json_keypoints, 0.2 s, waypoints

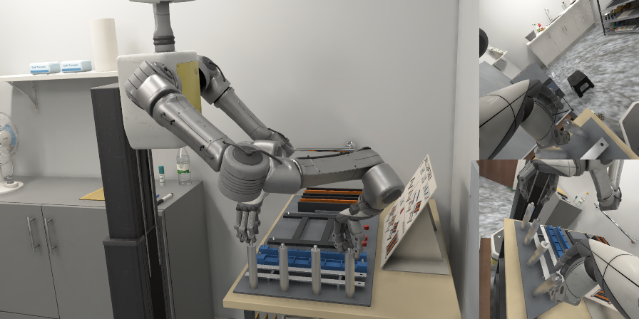R 594 -224 141, 0 0 -100, -62 78 1, 34, tips 14 26 134, 24 75 135, 6 76 135, -11 76 131. L 324 -195 174, 0 0 -100, 28 96 0, 45, tips 14 -20 134, 25 -81 135, 7 -82 136, -11 -82 131. Base. Camera 578 -1435 687, -21 95 -23, 98 20 -6
{"right": {"points": [594.2, -224.4, 261.3, 610.6, -244.8, 141.2, 577.3, -202.8, 141.4], "thumb": [14.5, 25.8, 134.2], "index": [24.5, 75.2, 135.5], "middle": [6.4, 75.8, 135.2], "ring": [-11.2, 75.6, 131.4]}, "left": {"points": [323.6, -194.5, 293.9, 333.0, -163.4, 173.9, 314.8, -225.9, 173.9], "thumb": [13.6, -20.2, 133.9], "index": [25.1, -81.4, 135.1], "middle": [6.8, -81.5, 135.5], "ring": [-11.3, -82.2, 131.3]}, "base": [0.0, 0.0, 0.000]}

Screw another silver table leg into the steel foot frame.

{"right": {"points": [592.8, -224.7, 246.6, 607.6, -242.8, 126.7, 579.1, -207.0, 126.5], "thumb": [15.5, 29.8, 134.2], "index": [24.5, 70.2, 135.5], "middle": [6.4, 70.8, 135.2], "ring": [-11.2, 70.6, 131.4]}, "left": {"points": [326.2, -192.9, 292.5, 336.7, -162.6, 172.4, 313.7, -223.2, 172.6], "thumb": [14.0, -19.8, 134.0], "ring": [-11.2, -81.9, 131.3]}, "base": [0.0, -0.1, 0.000]}
